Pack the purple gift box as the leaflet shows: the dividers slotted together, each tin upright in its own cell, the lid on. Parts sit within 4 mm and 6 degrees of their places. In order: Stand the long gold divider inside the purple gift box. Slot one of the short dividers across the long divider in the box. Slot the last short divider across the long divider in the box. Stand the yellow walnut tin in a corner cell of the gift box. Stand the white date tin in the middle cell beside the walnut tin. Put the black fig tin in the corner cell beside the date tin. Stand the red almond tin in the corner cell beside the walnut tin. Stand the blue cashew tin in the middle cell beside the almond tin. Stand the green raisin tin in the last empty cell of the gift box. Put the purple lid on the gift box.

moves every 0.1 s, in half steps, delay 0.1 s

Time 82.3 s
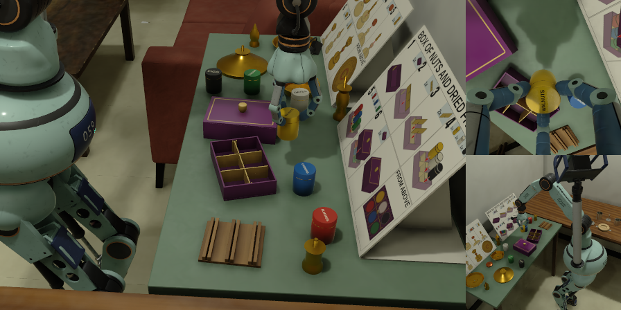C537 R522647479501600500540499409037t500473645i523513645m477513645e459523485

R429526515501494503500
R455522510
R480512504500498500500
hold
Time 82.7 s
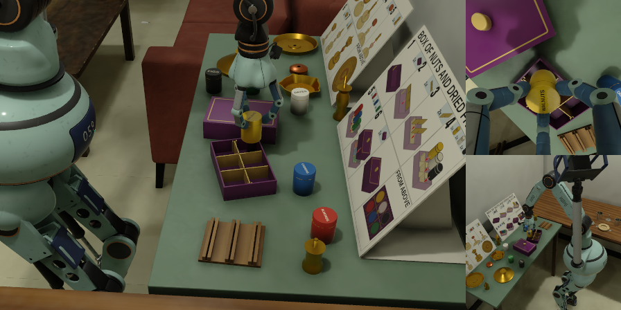C537 R505652482500600500544500410037t500473645i523513645m477513645e454519486

hold
R501516498501500503500
R501532498
R501542498500500500500i474487486
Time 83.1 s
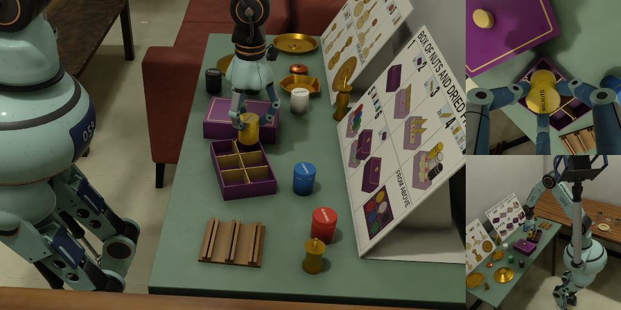C537 R504654482500600500545500411037t500473645i523513645m477513645e455519486

R500542500
R500534500
R500524500t500515494i480490491m520489491
R500514500t500505499i493496498m507496498
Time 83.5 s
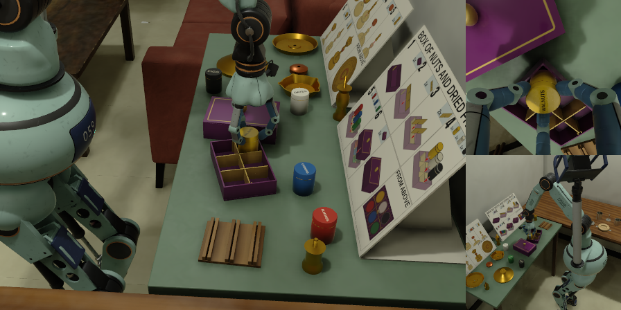C537 R505662482500600500545501411037t500473645i523513645m477513645e460525485

R500506500t500499500i501500500m499500500
R500506500t500498500i502501500m499501500
hold
hold
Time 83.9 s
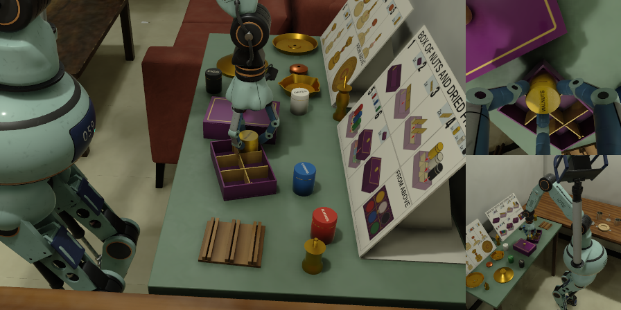C537 R504664482500600500545500411041t500471646i525514645m475514646e461526485

hold
R500484500
R500466500i499500500
R503450504
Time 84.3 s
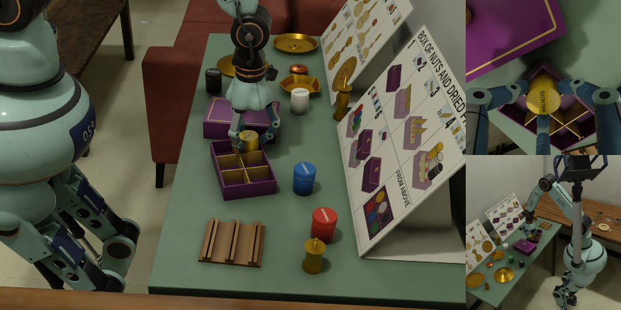C537 R504664482500600500545500411043t500470645i526514645m475514646e461525485

R507442512500498500500t500494500i504503500m495503500
R524448533500490500500t500492501i507504501m492504501
R540462556500484500500t500492501i507505501m492504501
R552482578499476502500i505503501m495503501
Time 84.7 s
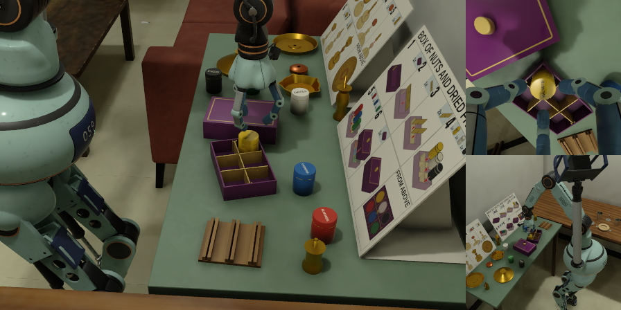C537 R507652485500600500548500412050t500466646i528516645m472516646e455519487

R560494588499472502500
R565500593500472500500
R566500595501472498500t500499500i501501500
R566502595501470498500
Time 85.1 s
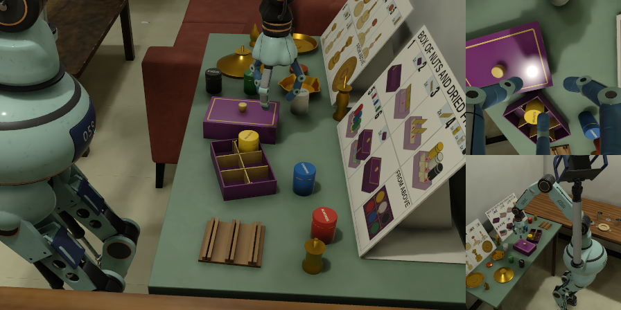C537 R519650504499600500564500423060t500462646i533519646m467519647e459524496

R565508593500470500500
R556518582500474500500
R544526565501478498500
R531524546503484499500
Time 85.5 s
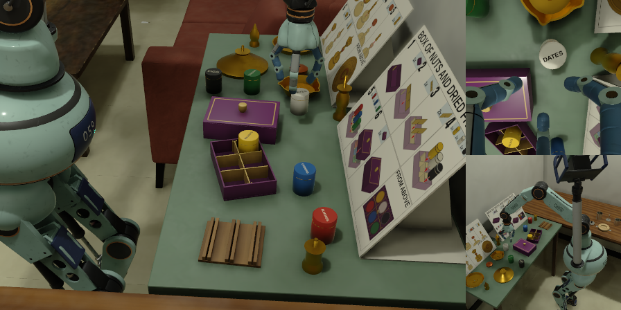C537 R533652523499600499579500438061t500461646i533520646m467519647e467534506

R520520527503490499500
R509510513
R503504504
hold
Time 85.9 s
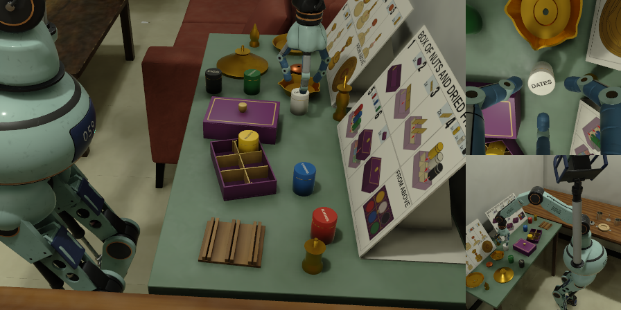C537 R537656531499600500584500445061t500461646i533520646m467519647e471541510

hold
R499510502t500504500i496498500m505498500
R497522505
R497530505t500504500i496497500m504498500
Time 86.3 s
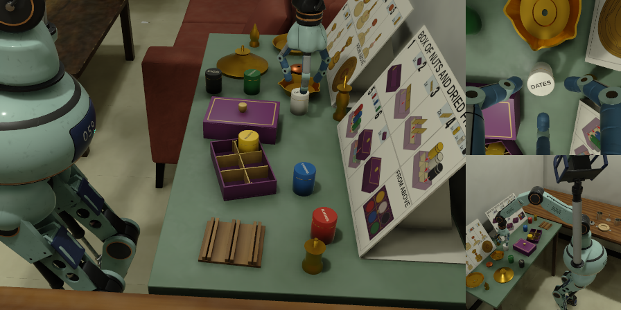C537 R538657531500600500584500445060t500462646i533519646m467519647e471541510

R499532502t500502500i497498500m504498499
R500528500t500510497i488492496m513492495
R501522498t500504500i496498500m504497500
R500514500t500503501i497498501m502498501
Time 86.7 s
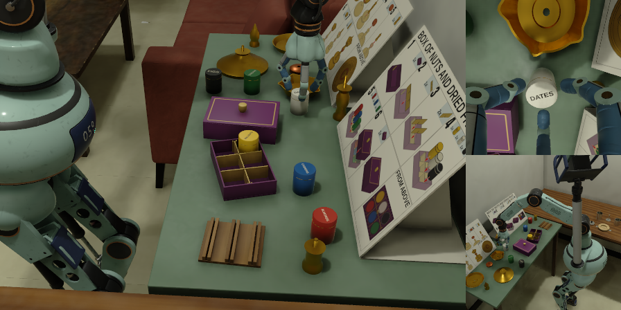C537 R537663531500600500584500445046t500467646i527516646m475515645e473545511

Rt500502500i497498500m503498500
Rt500512496i484491493m515491493
Rt500520491i475486486m525486485
Rt500521490i474486485m526485484
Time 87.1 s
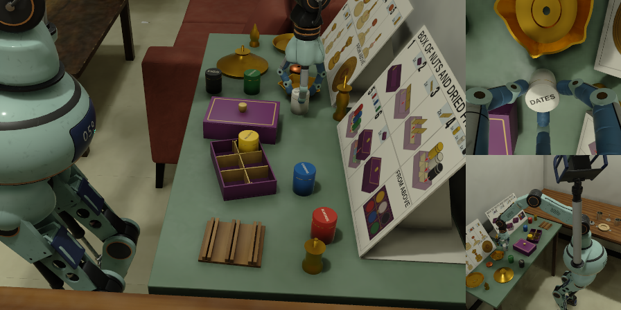C537 R537665531500600500584500445039t500470646i523513646m477513646e473546511

Ri476486486m525486485
R500496500
R500484500t500519492
R500468500
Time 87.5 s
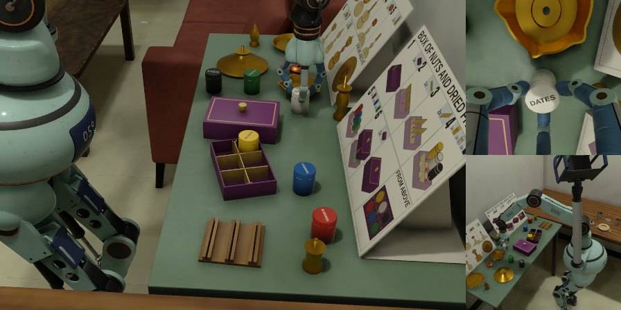C537 R537664531500600500584500445037t500472645i523513645m478513645e473546511

R498446499
R497432496
R490436480500498500500
R480450457500496500500
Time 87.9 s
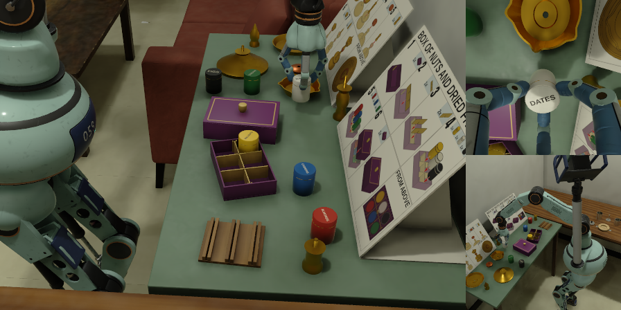C537 R537654531500600500584500445037t500472645i523513645m479513645e470539510

R466468431500492500500
R456484411499488502500
R450494399499486502500
R449498396500486500500
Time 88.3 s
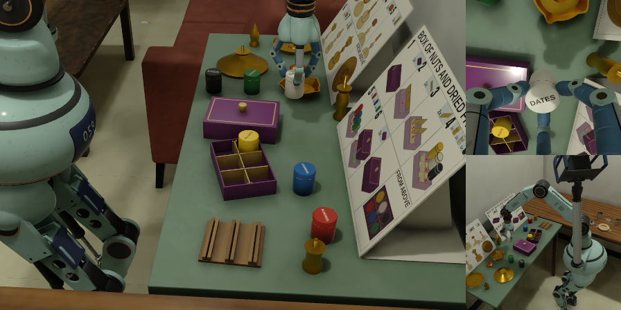C537 R530646517500600500587500450037t500472645i523513645m479513645e463529502

R449498396498488499500
R448500394497488501500i476487487m524485485
R450500395499486502500
R452500400499486502500
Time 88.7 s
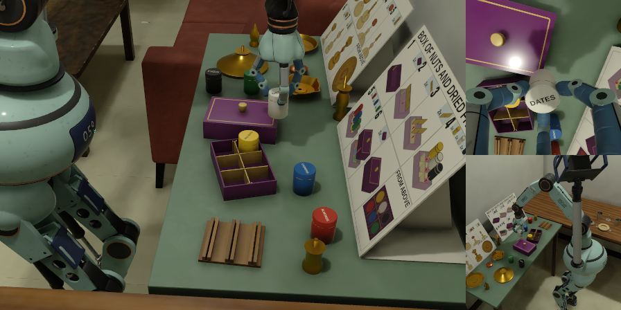C537 R519646494501600500591499459037t500472645i523513645m479513645e457521492

R456500411499488502500
R462504422499490502500
R474506443497494501500
R483508465497496501500
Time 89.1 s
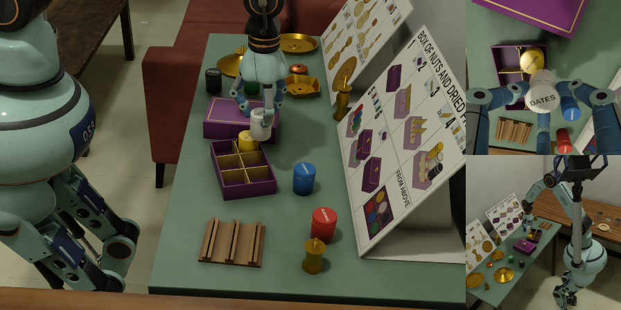C537 R510646474501600501595500468037t500472645i523513645m478513645e453518483

R492506483
R498502495
hold
hold
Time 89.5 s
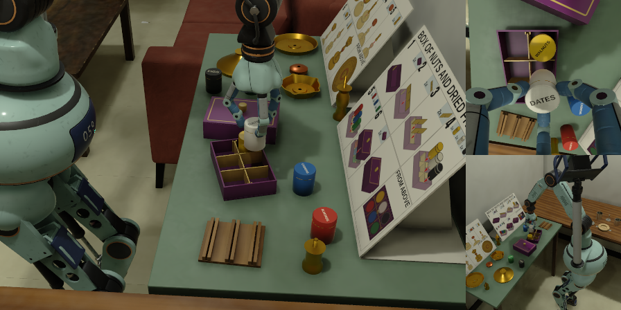C537 R508648469500600500595500470037t500472645i523513645m478513645e452518480

R498514504
R499530506
R500542504
R499548502
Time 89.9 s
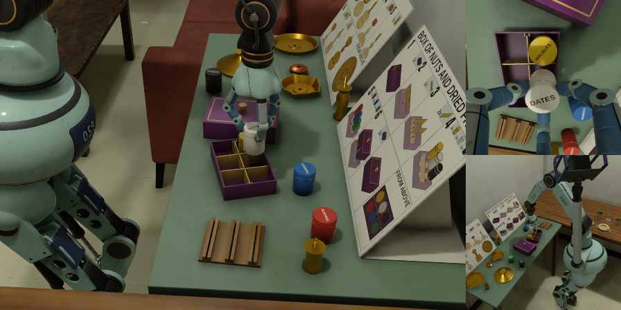C537 R508652470500600499595500470037t500472645i523513645m478513645e454519480

R500548500
R500542500
R500532500
R500522500t500515494i481490492m519488490
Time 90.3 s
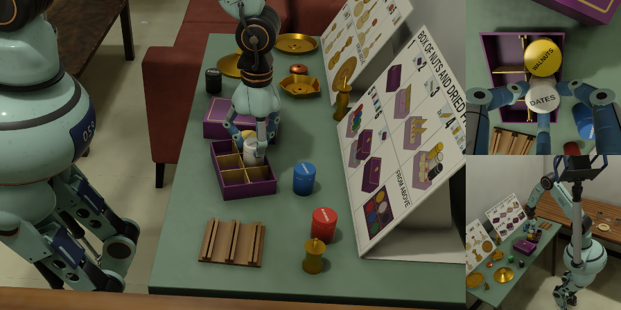C537 R507662470500600499595500470037t500472645i523513645m478513645e460525479

R500514500t500505498i493497498m507496497
R500508500t500499500i501500500m499500500
Rt500499500i501501500m499501500
hold
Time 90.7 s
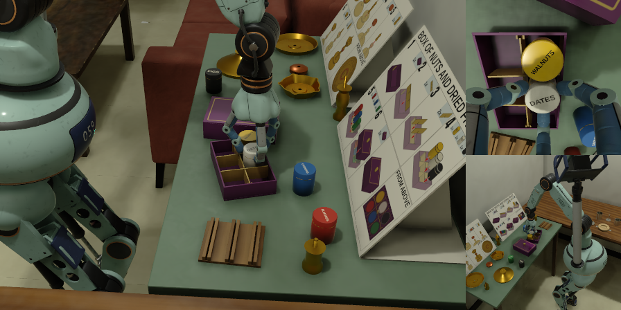C537 R507664470500600499595500470040t500470645i524514645m477514645e462527479

hold
hold
R500484500m501499500
R500466500
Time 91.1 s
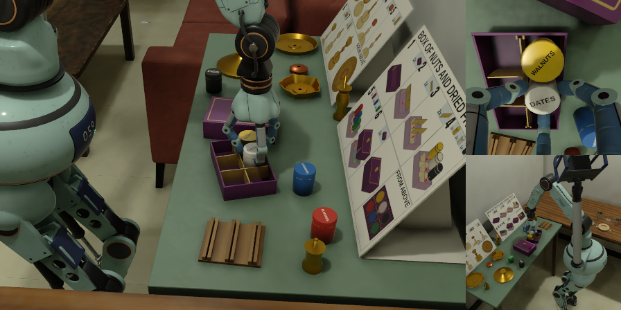C537 R507664470500600499595500470042t500470645i524515646m476515645e462528479

R498448508
R492444523t500494500i506503500m495503500
R484454552t500490500i509505500m491505500
R477470582t500491501i509505501m490505501
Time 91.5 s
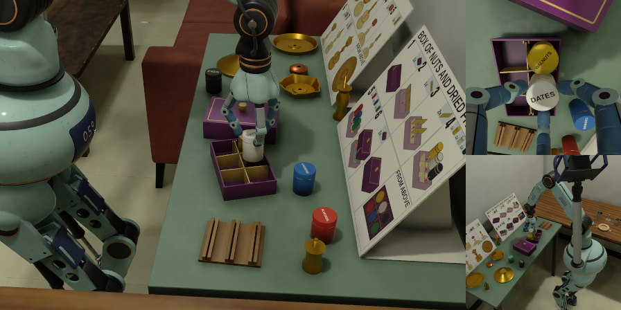C537 R506654473501600499595499470047t500467645i527516646m474516645e456521481

R472486602t500496501i505503501m494503501
R470496610t500500501
R469500612
R469500612
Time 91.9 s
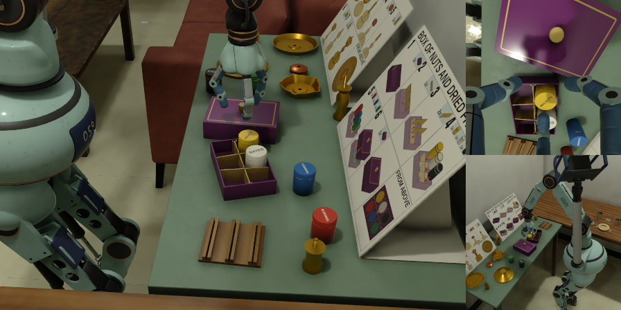C537 R500651496500600499595499470062t500461646i533520646m467520646e451516491

R468500613
R468500613
R468500613
R468500615504500500500
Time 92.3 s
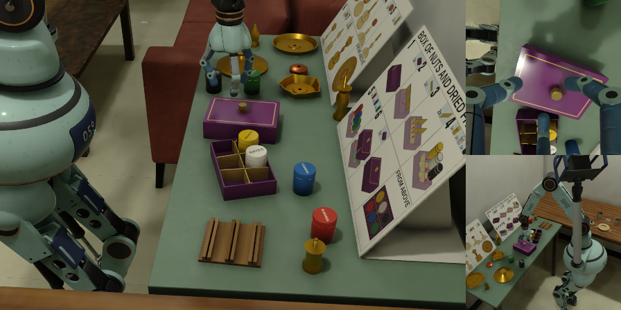C537 R493651520500600499595499470061t500461646i533520647m467520646e448515503

R468500613
R469504612
R473514600
R478522585502502501500
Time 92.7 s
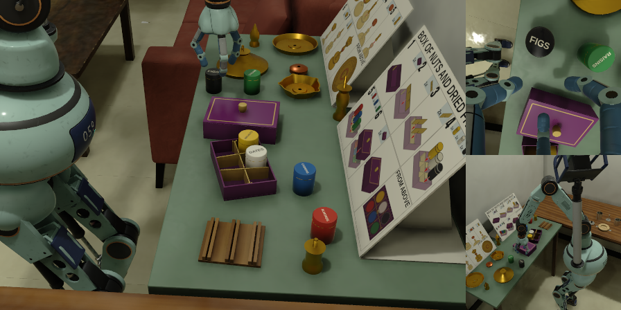C537 R486651545501600500595499470061t500461646i533520647m467520646e446516515

R485522559
R492518536
R495510515
hold
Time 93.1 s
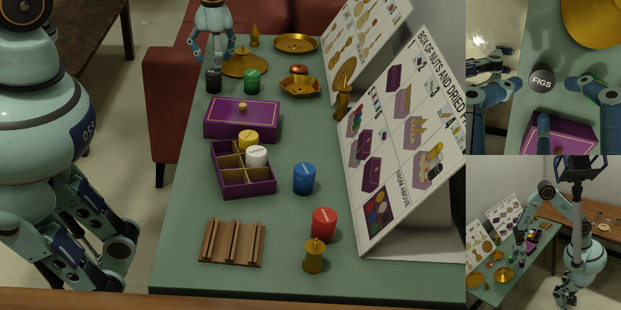C537 R483655556500600500595500469061t500461646i533520647m467520646e447520523

R500500500
hold
R500502500t500505500i496497500m504497500
R498512504
R499522506i496497500
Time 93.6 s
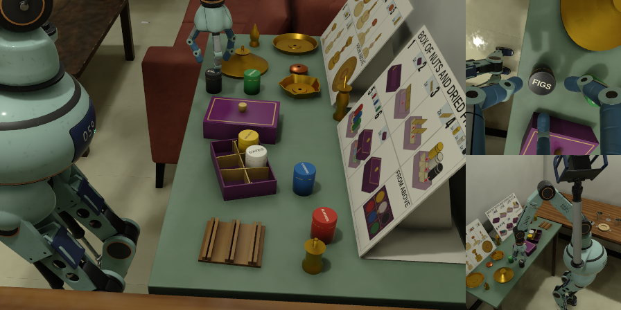C537 R483656556500600500595500469060t500462646i533519647m467519646e447520523

R500530504t500503499i496497499m504498499
R501532503t500509498i488493497m511494497
R500530500t500504500i496498500m504498500
R500522500t500502501i497499501m502499501
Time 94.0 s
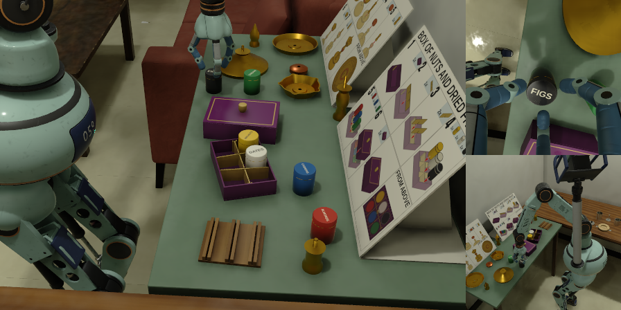C537 R483662557500600500595500469046t500469646i526515646m473515645e450524526

R500514500i501501501
Rt500510497i488493495m512492495
Rt500518492i477487488m523486488
Rt500522490i473485484m527484484
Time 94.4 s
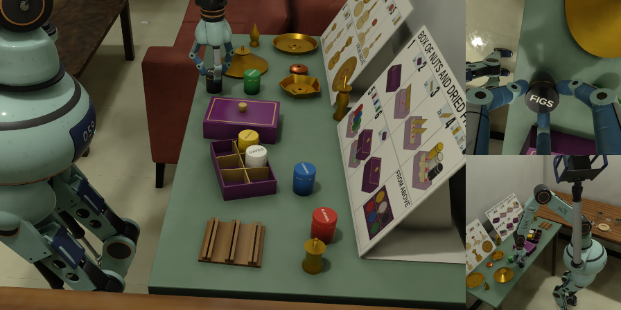C537 R483665557500600500595500469040t500471646i523513646m476514646e452526527

Ri475486485
Ri476486486
R500496500
R500482500
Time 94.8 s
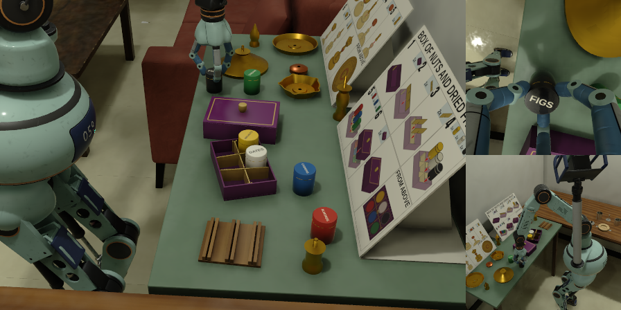C537 R483665557500600500595500469037t500472645i521513645m477514645e452526527

R500464500
R500440500
R501424494
R507430470
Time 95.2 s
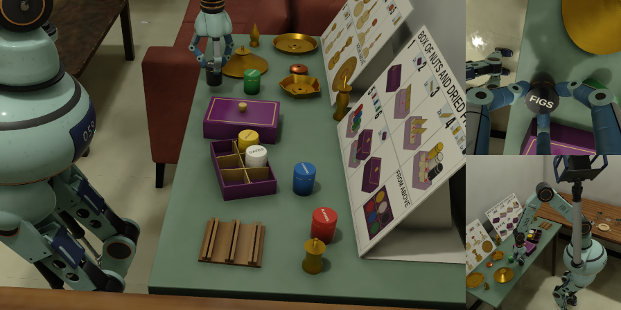C537 R483657557500600500595500469037t500472645i521513645m477514645e448521524

R516450443
R523472414499500502500
R529488392
R533496383
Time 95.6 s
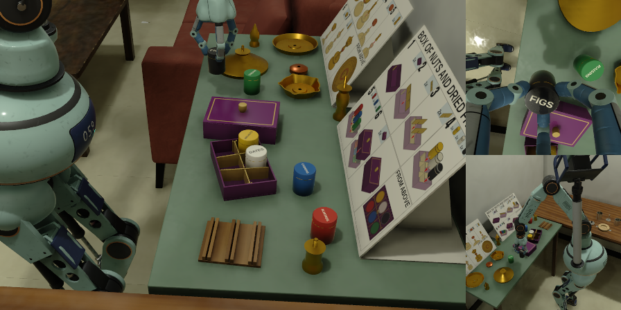C537 R486646546500600501595500469037t500472645i521513645m477514645e443513514

R533498378
R533500378
R533502378
R533500378i477486487m526484484
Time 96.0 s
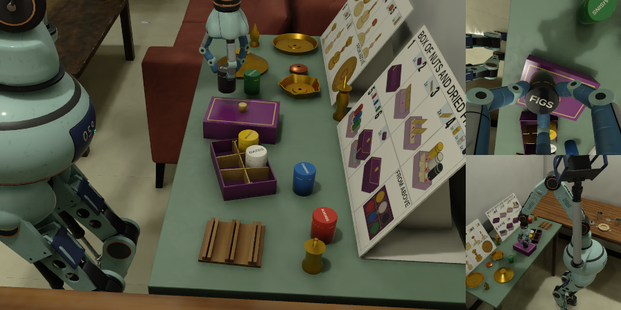C537 R493645520500600501595501469037t500472645i521513645m477514645e444512502

R532500380
R532500380497498501500
R535500379
R535500379
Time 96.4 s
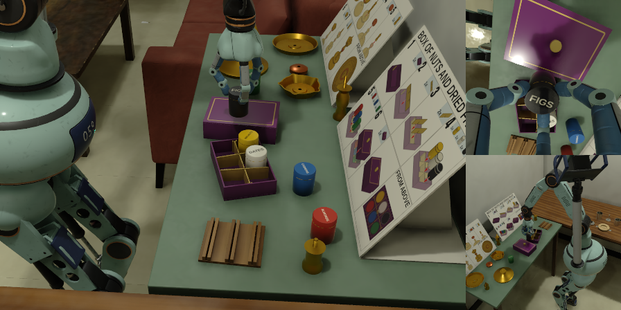C537 R500645494499600501595501470037t500472645i521512645m477514645e447513491

R534502381
R530504390
R527506405
R519510432
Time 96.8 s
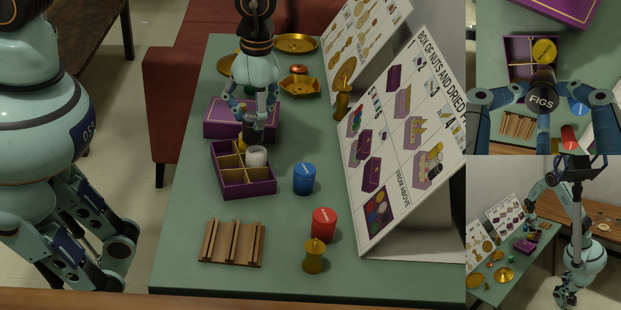C537 R507645468499600501595501470037t500472645i521512645m477514645e451517480

R512514457
R507510481t500521490i477487488
hold
R500498500498500499500
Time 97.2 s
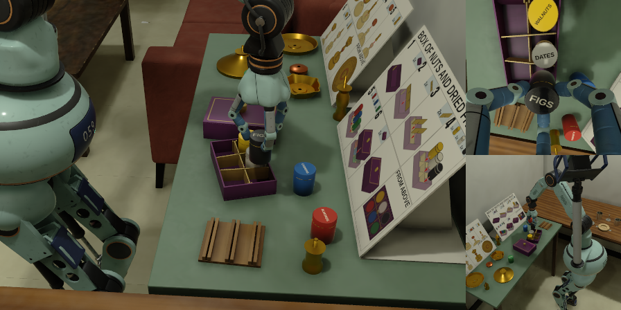C537 R510648457499600501595501470037t500472645i521512645m477514645e454521475

hold
R499502502
R501516503
R500530504
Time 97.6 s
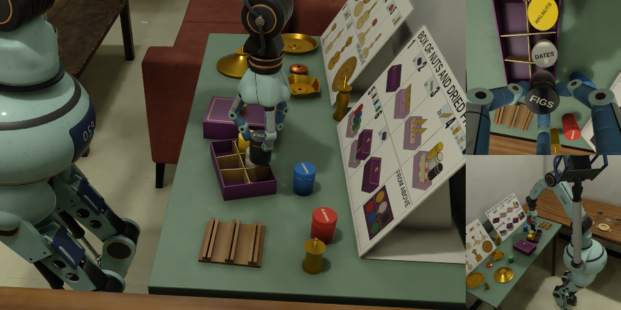C537 R510648457500600500595500470037t500473645i522513645m477514645e454520475

R500540504
R499550502
R500548500
R501542498
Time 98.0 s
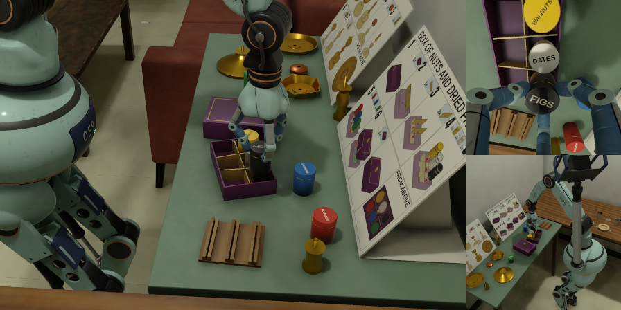C537 R510656458499600500595500470037t500473645i522513645m477514645e458525474

R498538499
R499534502t500515494i483490492m521485489
R498526504t500505499i494496498m509494497
R499516502t500498501i502500501m500498500
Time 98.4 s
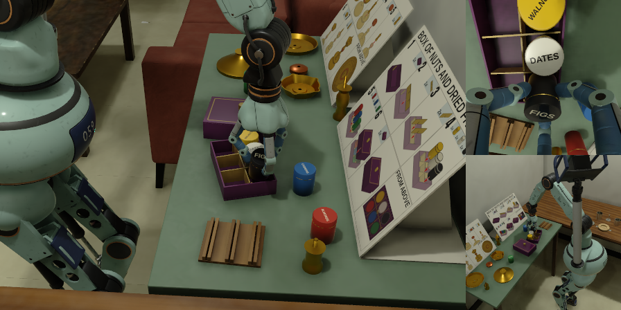C537 R511662458500600500595500470038t500474644i520513644m475517645e462529473

Rt500498500
Ri502500500m500499499
hold
hold
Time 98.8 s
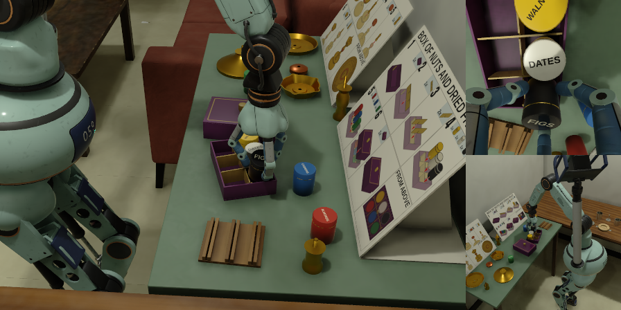C537 R510664458500600500595500470042t500471645i523513645m473517646e463530473

Rm502498500
R500496500t500501500m502497500
R500482500m503497500
R501466498m503497499
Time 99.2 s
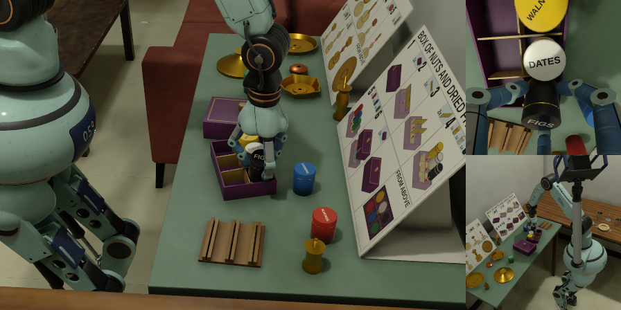C537 R510664458500600500595500470043t500471645i523513645m473517646e462530473

R505452494t500502500
R512448484t500494501i508505501m495502500
R530456461t500490501i511507501m492503500
R544472439t500489501i510506501m492504501
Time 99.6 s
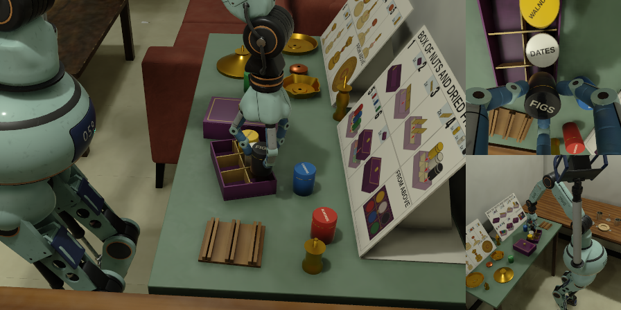C537 R512655456500600500595500470043t500470645i525514645m474516645e458525473

R558486419500502500500t500495501i505503501
R565496414
R566500412
R565506414
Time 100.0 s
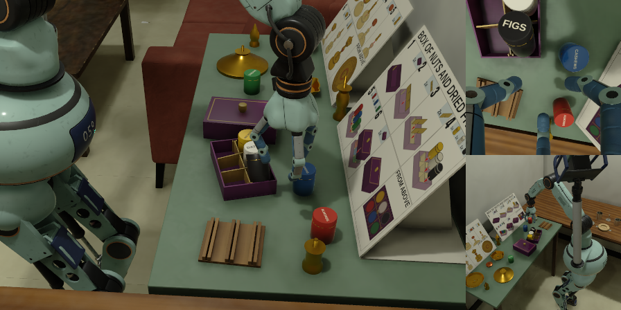C537 R524651441500600500595500469062t500461646i534520647m467519646e462532466

R555516426
R543522443
R530522459
R518516475
